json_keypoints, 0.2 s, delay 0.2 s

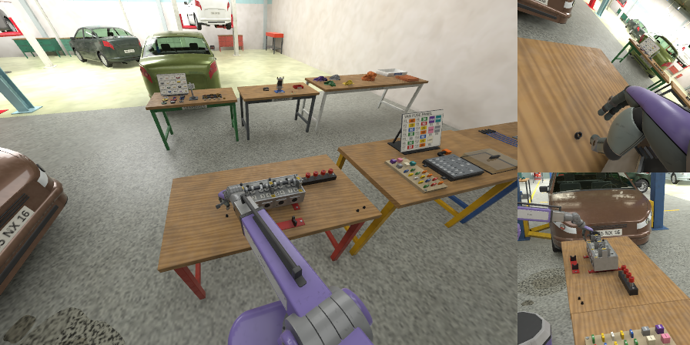R 677 186 110, 1 0 -100, 92 39 1, 36, tips 15 22 122, 24 73 123, 6 73 123, -8 31 78, -18 32 70. Base. Camera 37 151 905, 72 -18 -66, -25 -97 0
{"arm": {"points": [676.2, 185.6, 229.5, 651.2, 175.0, 109.3, 702.8, 197.0, 109.7], "thumb": [15.1, 21.9, 121.7], "index": [23.5, 72.9, 123.1], "middle": [6.4, 73.3, 123.1], "ring": [-8.3, 31.0, 78.4], "little": [-18.2, 32.0, 70.2]}, "base": [0.0, 0.0, 0.000]}

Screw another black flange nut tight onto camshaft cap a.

{"arm": {"points": [674.1, 188.3, 167.2, 649.1, 177.0, 47.1, 700.5, 199.5, 47.3], "thumb": [15.5, 21.7, 122.0], "index": [23.5, 72.8, 123.1], "middle": [6.4, 74.0, 123.1], "ring": [-8.3, 30.9, 78.4], "little": [-17.9, 32.0, 70.3]}, "base": [-0.1, -0.2, 0.000]}
